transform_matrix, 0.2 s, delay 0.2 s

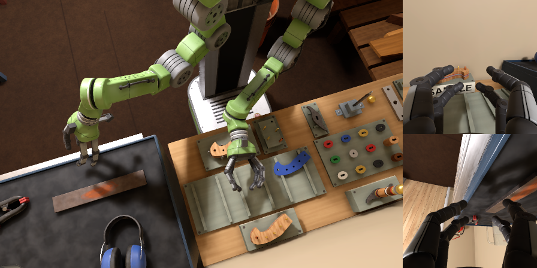R 295 -676 167, 20 -58 -79, 94 34 0, 65, tips 18 -12 146, 18 69 147, -18 52 147, -18 -9 146. L 565 -204 118, 98 -21 3, -21 -98 0, 60, tips 18 38 147, 18 -38 147, -18 -20 147, -18 20 147. Base. Camera 637 -368 1082, -28 8 -96, 30 95 -1
right matrix: -0.268 0.941 0.205 0.295 0.742 0.337 -0.579 -0.676 -0.614 -0.003 -0.789 0.167; gripper: 0.065; thumb: 0.018 -0.012 0.146; index: 0.018 0.069 0.147; middle: -0.018 0.052 0.147; ring: -0.018 -0.009 0.146
left matrix: -0.029 -0.215 0.976 0.565 0.008 -0.977 -0.215 -0.204 1.000 0.002 0.030 0.118; gripper: 0.060; thumb: 0.018 0.038 0.147; index: 0.018 -0.038 0.147; middle: -0.018 -0.020 0.147; ring: -0.018 0.020 0.147
base: 0.000 0.000 0.000

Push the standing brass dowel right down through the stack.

right matrix: -0.268 0.941 0.205 0.296 0.742 0.337 -0.579 -0.676 -0.614 -0.003 -0.789 0.167; thumb: 0.017 -0.012 0.147; index: 0.018 0.070 0.147; middle: -0.018 0.053 0.147
left matrix: -0.044 -0.217 0.975 0.567 0.008 -0.976 -0.217 -0.202 0.999 -0.002 0.045 0.100; gripper: 0.059; index: 0.018 -0.037 0.147
